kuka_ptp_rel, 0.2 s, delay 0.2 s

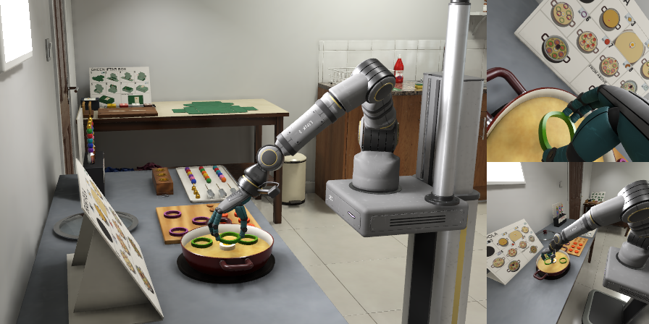R joints -66 45 -50 108 -114 -14 154, 522 172 899, 0 0 -100, 100 -2 0, 47, tips 13 9 105, 18 69 105, 3 69 105. Torso joints 582. Base. Camera 782 1509 1424, -21 -95 -24, -98 21 0

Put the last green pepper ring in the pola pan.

PTP_REL {A1 1.75, A2 0.19, A3 2.30, A4 -0.25, A5 1.45, A6 1.52, A7 -1.98}
GRIP(32.6)
